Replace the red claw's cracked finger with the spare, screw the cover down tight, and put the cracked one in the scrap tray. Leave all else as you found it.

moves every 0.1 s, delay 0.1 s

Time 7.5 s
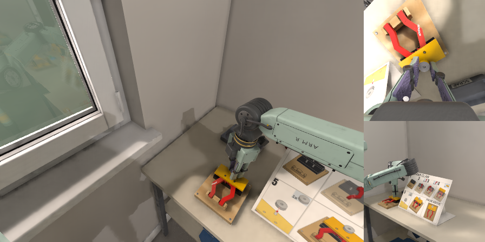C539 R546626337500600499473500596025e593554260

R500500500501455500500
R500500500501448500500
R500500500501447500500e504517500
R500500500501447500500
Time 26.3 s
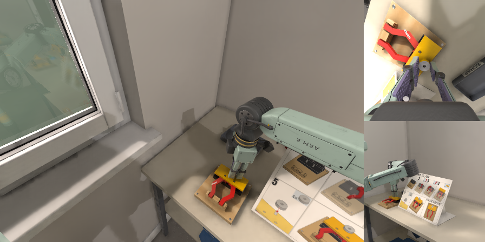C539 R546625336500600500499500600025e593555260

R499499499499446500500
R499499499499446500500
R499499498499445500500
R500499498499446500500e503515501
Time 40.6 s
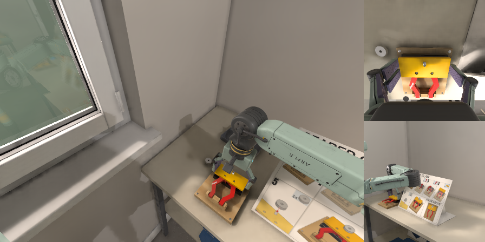C539 R544631334500600500576500435107e597571261

hold
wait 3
R500495500
R500489500
R500484500
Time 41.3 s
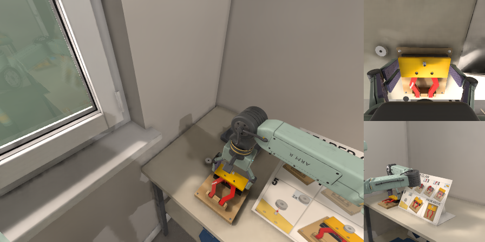C539 R544630334500600500576500435107e596571261

R499481501
R492484504
R482489508
R470496513
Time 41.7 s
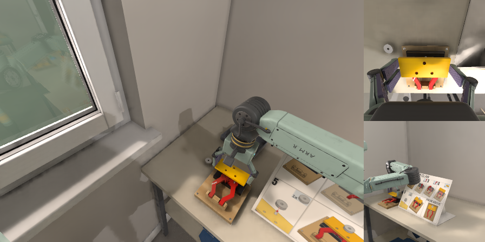C539 R542623335500600500576500435107e596567262

R462501518
R458503520
R457504520
R459505519
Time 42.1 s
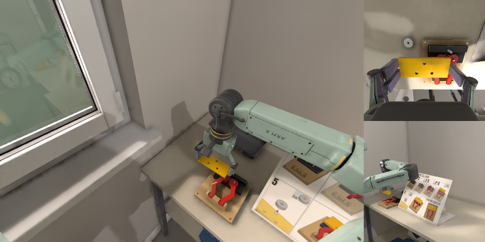C539 R524622343501600499576499435107e588564283

R461508518
R471515513
R482521508
R491525504
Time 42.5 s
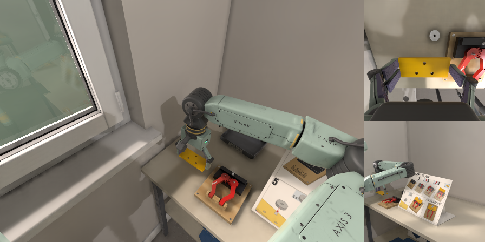C539 R510628350501600499576499435107e581566297

R497526502
R500525500
R500521500500501501513
R500513500
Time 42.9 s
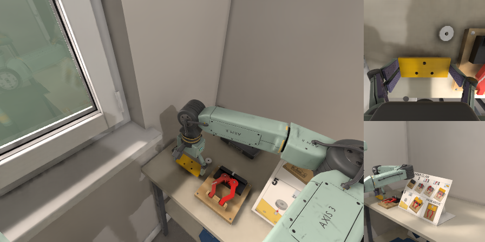C539 R508638351500600500576500435107e581570298

hold
hold
hold
hold
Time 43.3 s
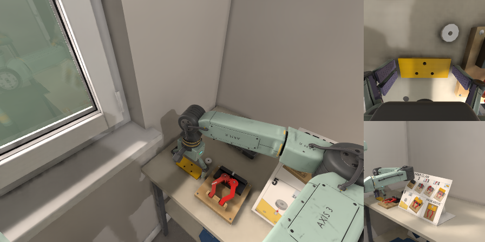C539 R508641351500600500576500434120e581572298

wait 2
R500487500
R500474499
R501468499
R502467498500500499500
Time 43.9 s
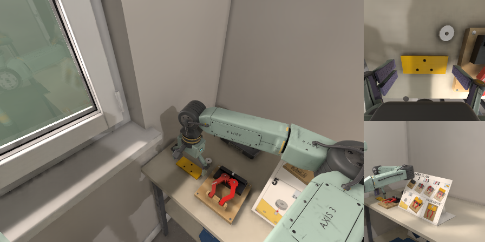C539 R508635351500600500576500434120e581569298

R507470492502503497500
R514475484504506494460
R521484476505509492460e511483476
R526493470507512490460
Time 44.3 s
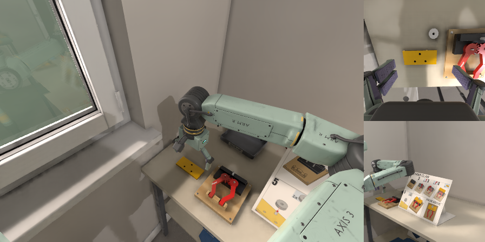C539 R511622347504600503573499431120e583560293

R527498469508513490460
R526499469508512491460
R522500473507510492460
R517500480505507494460
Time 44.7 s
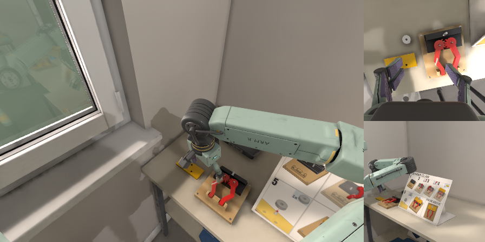C539 R523620334520597513558499419092e588554279

R509500490502504497460
R503500497500501499461
hold
hold
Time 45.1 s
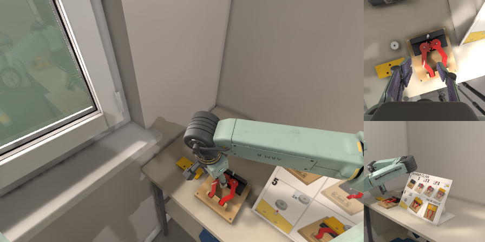C539 R528620328527595517553500415055e589551273

hold
hold
R502510502
R505520504
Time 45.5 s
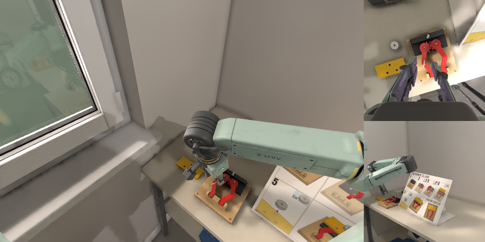C539 R528620328527595516553500415034e589551273

R506523504
R505521503
R503512502
hold
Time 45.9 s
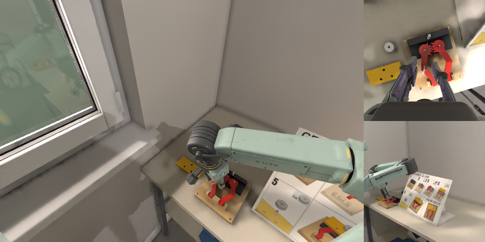C539 R530629330527595516553499415034e590555274

hold
R500500500500500500466
R500500500
hold
hold
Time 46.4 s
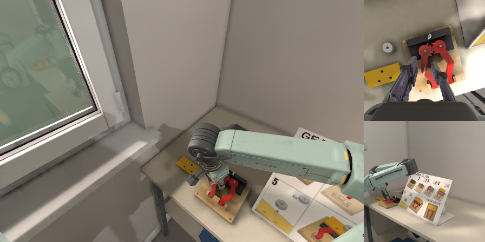C539 R530630330527595516553499415030e590556274

hold
hold
hold
hold
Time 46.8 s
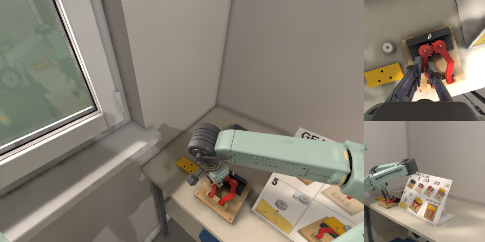C539 R530630330527595516553499415014e590556274

hold
hold
R500495500
R500490500
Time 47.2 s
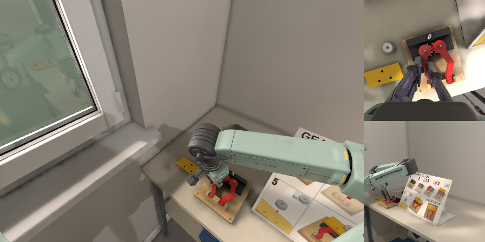C539 R530630330527595516553499415013e590556274

R500485500
R500483501
R502483506500497500500
R505485512499493501500
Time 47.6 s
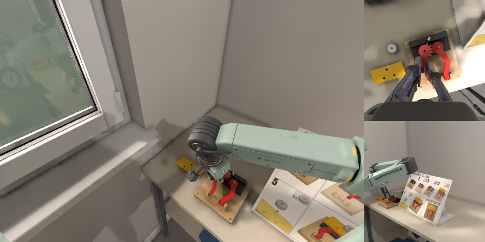C539 R530624330527595516553500415013e590553273

R507491519498489501500
R509497525498485501500
R509500527498483501500
R509500527498483501500
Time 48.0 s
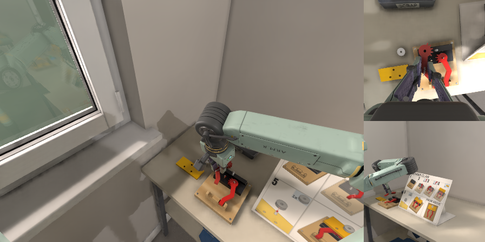C539 R533620338522596518566498425013e590554272

R510500527499483500500
R510500528499483500500
R510500527500483501500
R510501527500482501500
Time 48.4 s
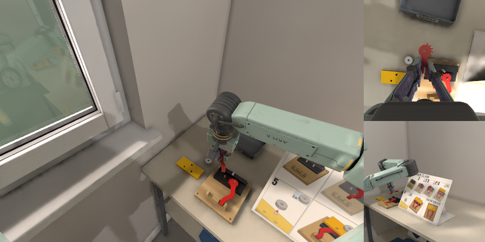C539 R537620350516597519583497445013e591558274

R510503527500483500500
R508506525500485500500
R507512520501488500500
R505518513501491500500e502518504
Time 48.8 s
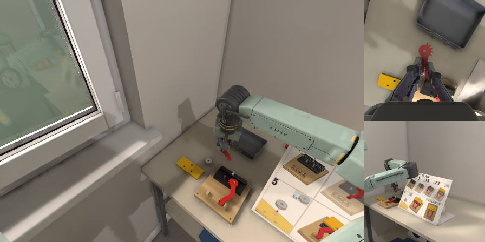C539 R542622362509597522595498468013e591562277

R502522507e502517503
R501523503500498500500
R500523501
R500521500500500500515
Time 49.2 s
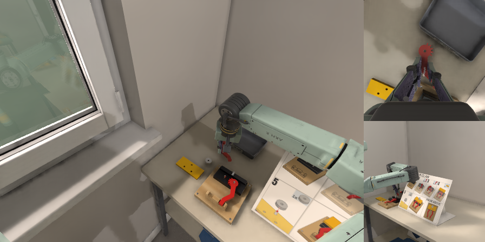C539 R543632366507597523597498477013e592570279

R500512499
hold
R500500500
hold
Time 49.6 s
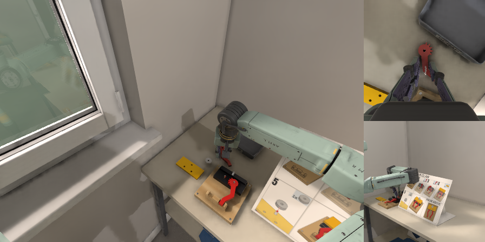C539 R543637366507597523597498477027e592572279

hold
hold
hold
Re499492500
Re497475499
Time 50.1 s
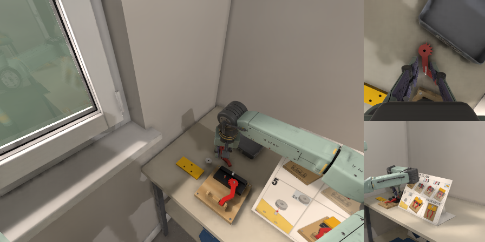C539 R543637366507597523597498476028e592572279

Re494466500
Re492464500
Re490464501
Re488464502
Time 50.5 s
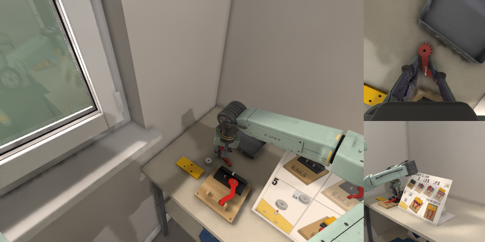C539 R543637366508597523597498476028e589559279

Re486466502
Re485469502
Re489479502
hold
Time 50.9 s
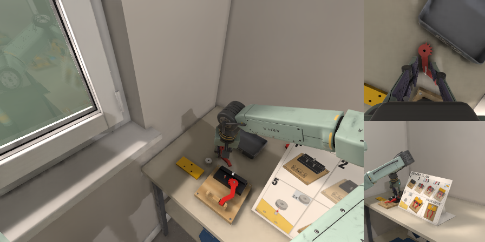C539 R543637366508597523597498476028e582542280

hold
hold
hold
R500487500e506506494
R500473500e511512489
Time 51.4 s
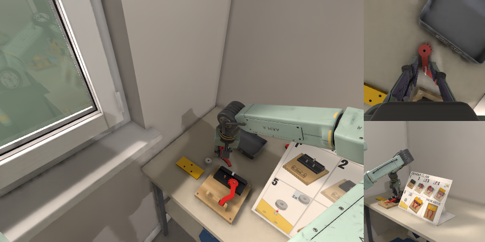C539 R543637366507597523597498476028e582542280

R503467500e512515489
R507467500501501499504e511517490
R518471501501502498500e512519488
R531475502502503498500e511514484
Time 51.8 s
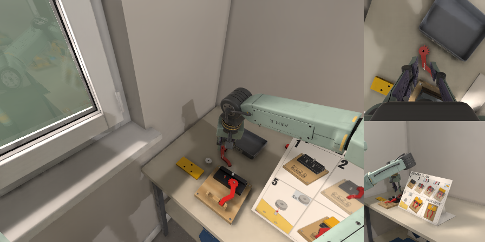C539 R544623366508597524597498476028e587548276

R543483503503505498500e508505481
R552490504503506497500
R554495504502506498500
R554498503501506499500
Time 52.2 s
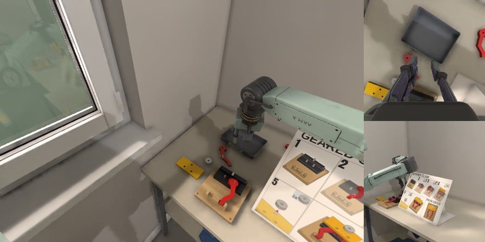C539 R562615367512596527595496469032e591552268

R553501503499506500500
R554505503496506502500
R552509502493506505500
R551512502491506506500
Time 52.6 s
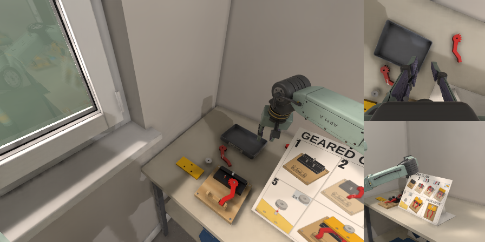C539 R586616368513596523592497461032e592555265

R550514503490505506500
R550515503489505506500
R540514502490505505500
R530510501492504504500
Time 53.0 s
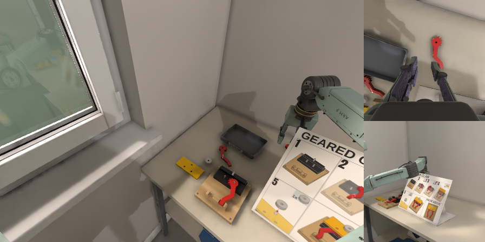C539 R608621369504600508589500454032e591562275

R516505501
hold
R500500501500500499500
hold
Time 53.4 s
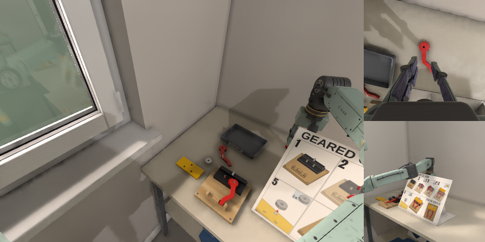C539 R617624369500600500587500451032e589565283

hold
hold
Re498490500
Re495481501
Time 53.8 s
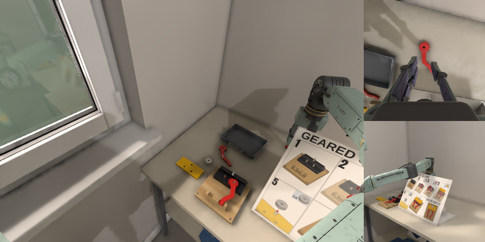C539 R617624369500600500587500451032e589565283

Re493478503
Re492479503
Re491479504
Re490480505
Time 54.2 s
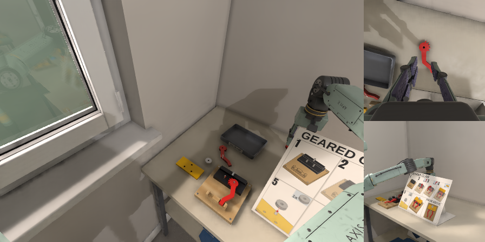C539 R617624369500600500587500451032e586556284

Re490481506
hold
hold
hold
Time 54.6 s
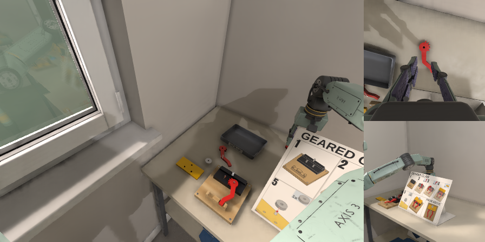C539 R617624369500600500587500451032e582549287

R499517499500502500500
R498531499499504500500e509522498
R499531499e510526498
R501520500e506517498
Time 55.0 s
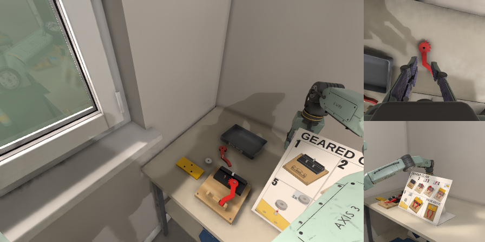C539 R616631369500600500586500448032e584554286

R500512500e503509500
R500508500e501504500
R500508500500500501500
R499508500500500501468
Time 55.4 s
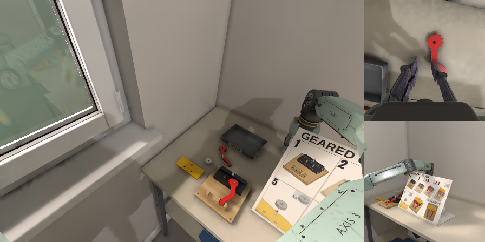C539 R617636369501600500585499448032e586558286

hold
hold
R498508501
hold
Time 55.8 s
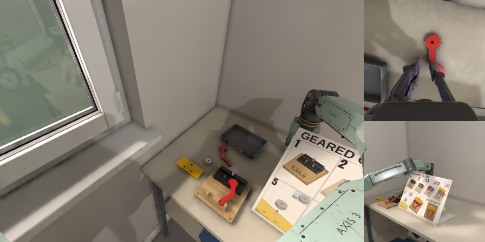C539 R617636369501600500585499447019e586558286

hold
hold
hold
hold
